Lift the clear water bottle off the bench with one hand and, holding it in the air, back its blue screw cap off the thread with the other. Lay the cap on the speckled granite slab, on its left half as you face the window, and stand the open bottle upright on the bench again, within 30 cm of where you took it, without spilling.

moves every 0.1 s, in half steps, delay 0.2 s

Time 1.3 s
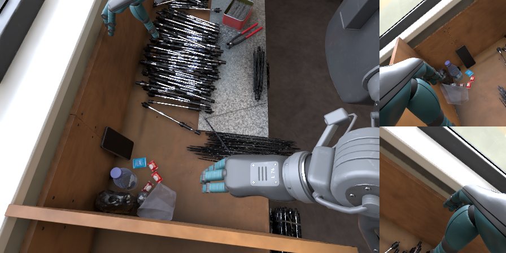C567 R463606365500600500401500511096t515488623i521606624m504606625r487607622e541572435 L524606269501600500599499489096t515512623i521394624m504394625r487393622e603610218

hold
Rm500498500
Ri498500500m500481499r500489501
Ri496500500m500456485r500458494
Ri495500500m502446462r502437467
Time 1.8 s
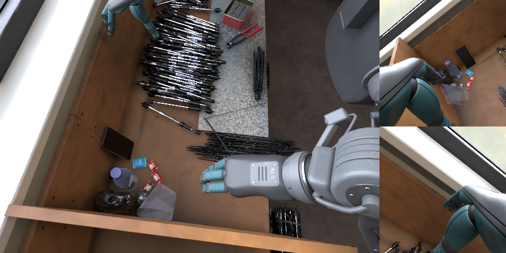C567 R463606365500600500401500511096t515488623i521606624m504606625r487607622e541572435 L524606269501600500599499489096t515512623i521394624m504394625r487393622e603610218

Rm502461457r503451448
Ri498500500m502484471r502480459
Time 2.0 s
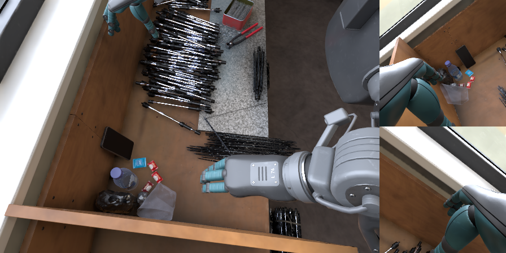C567 R463606365500600500401500511091t515488623i519605624m504582622r487588622e541572435 L524606269501600500599499489096t515512623i521394624m504394625r487393622e603610218

Rr501497481
Rm500499494r500499493
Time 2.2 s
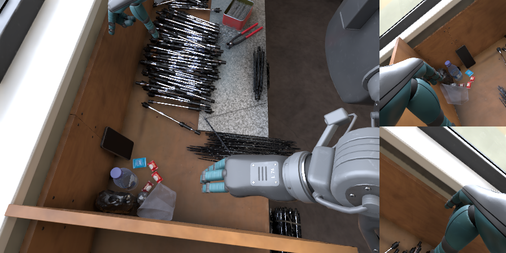C567 R463606365500600500401500511073t515488623i516604624m506547590r489542589e541572435 L524606269501600500599499489096t515512623i521394624m504394625r487393622e603610218

Rt500501500i500499500m500500495r500501495 Lt500499500i500501500m500501500r500501500
R500504498496500500500t500512501i500489501 L494508506506496502500t500489501i500512501m500512500r500512500
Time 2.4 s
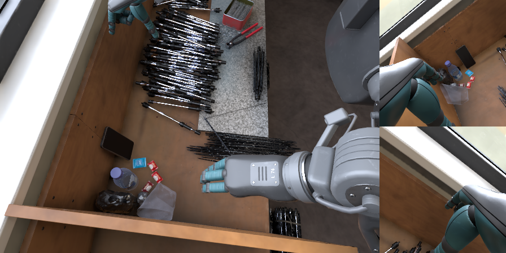C567 R463606365500600500401500511072t515488623i515605624m506544579r490540571e541572435 L524606269501600500599499489096t515512623i521394624m504394625r487393622e603610218

R502512496490498499500t500515501i500487501 L485522513514492507500t500491501i500508501r500512500
R506518494482496499500t500514501i500485501 L475538521521486511500t500493501i500506500m500505500r500504500
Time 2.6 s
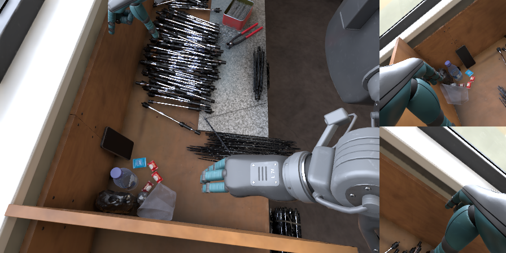C567 R463606365500600500401500511071t515488623i515605624m506543576r490539568e541572435 L524606269501600500599499489096t515512623i521395624m504394625r487393622e603610218

R508524492476494499500t500513500i500486500 L464552528529478516500i500501500m500499500r500503500
R509528489470494498500t500503500i500497500 L454562531537470518500t500488501i500507501m500502500
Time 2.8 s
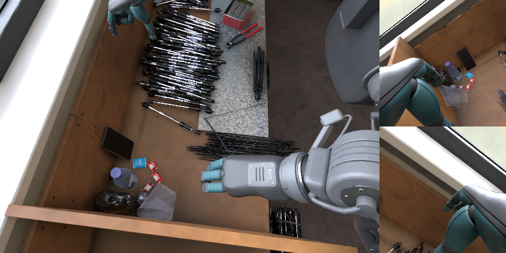C567 R463607364500600497401500511056t515498624i515595625m506544574r490541566e541573436 L522608271499600505600502492085t515503624i521404625m504404625r487403622e604612219

R498496502504500500500t501520499i501482499m500500498r500500498 L498498500500500502500t500499500i500501500m500501500
R494480508516504501500t502538492i503464492m500500497r500500497 Lt500488501i500508501m500505500
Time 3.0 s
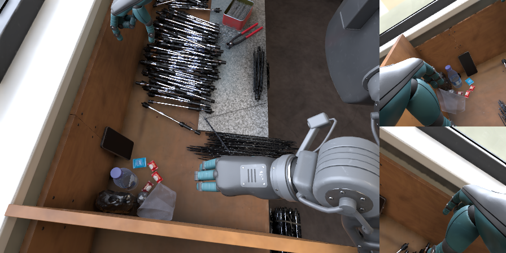C567 R464609363500599489400501509044t515506625i515586625m506544574r490541566e541576440 L519612273493599512600507498083t515502625i521405625m504403625r487403622e606615220

Rt504550483i505452482m500500497r500500497 Lt501476499i500515500m500509500
Rt504537483m500500497r500500497 Lt502467496i499519499m500511499
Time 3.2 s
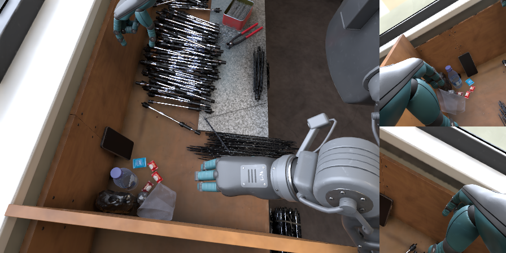C567 R465611363501599486400502508036t515511625i516581625m506544574r490541566e541577441 L519612273493599512600507498074t515496625i521408626m504405625r488406622e606616220

Rt502519491i502485492m500500497r500500497 Lt502475495m500509499
Rt498476506i496524507m500500504r500500503 Lt499515500i500495499m500504500r500510500
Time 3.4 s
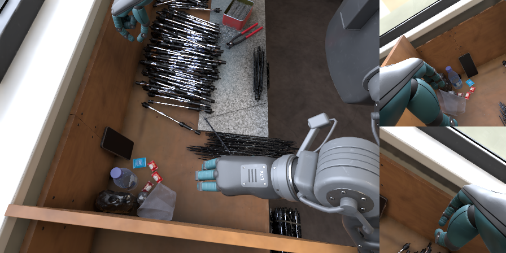C567 R464609363501599490400501509000t517541618i518551619m506544571r490541563e541576439 L519611273492599512600508498059t515486626i521415626m504409625r488406622e606616220

Rt499470506i497530507 Lt498534502i501480500m500491501r500501500
Ri497527505m500500502 Lr500497500
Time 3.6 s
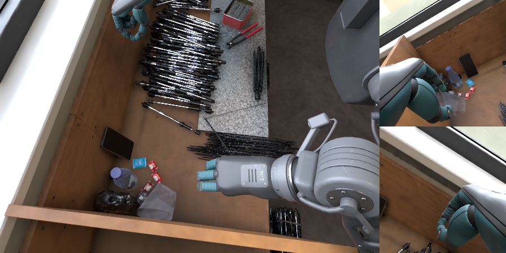C567 R464609363500599490400501509000t516543618i519551619m506544569r490541562e541576439 L519611273492599512600508498030t517466622i520426625m504416625r488406622e606616220

Rm500500501 Lm500492500
Ri499502500
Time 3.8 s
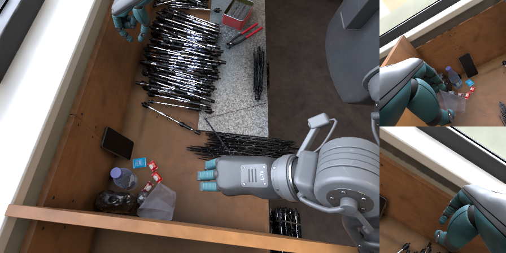C567 R464609363500599490400501509016t515526623i516570625m506543573r490540565e541576439 L519611273492599512600508498054t515485625i521417625m504415625r488412622e606616220

Rt500499500
R498500502 B496500500
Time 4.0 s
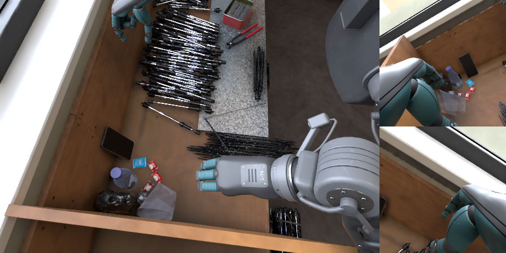C567 R464609363500599490400501509033t515514624i515580625m506543573r490541566e541576439 L519611273492599512600508498076t515498624i521407625m504408626r487407622e606616220

Rt500501500i500499500 B485500500
B469500500
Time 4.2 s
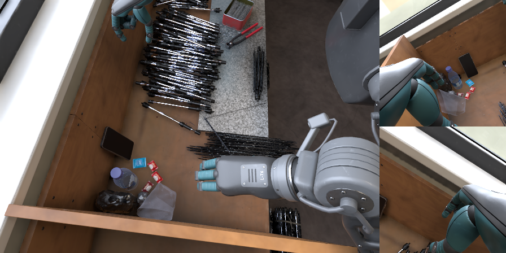C567 R464609363500599490400501509034t515513624i515580626m506543574r490541566e541576439 L519611273492599512600508498078t515500624i521407625m504407625r487406622e606616220

B457500501
B453500501
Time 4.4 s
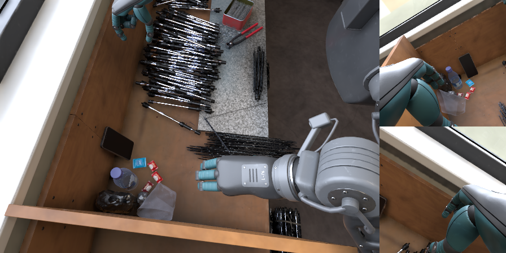C567 R465608363500600490400501509034t515513624i515580626m506543574r490541566e543576439 L520611273492599512600508497078t515500624i521407625m504407625r487406622e608616220

B458501500
B472501500
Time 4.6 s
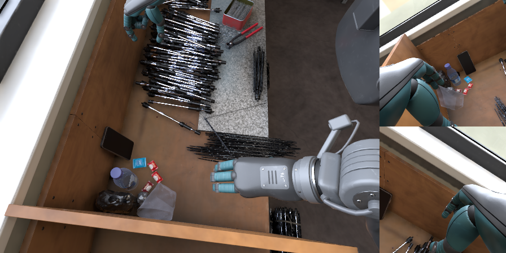C567 R475609362500599490400501509033t515514624i515580626m506543574r490541566e552576438 L529611272493599512600508498078t515500624i521407625m504407625r487406622e617616218

hold
hold
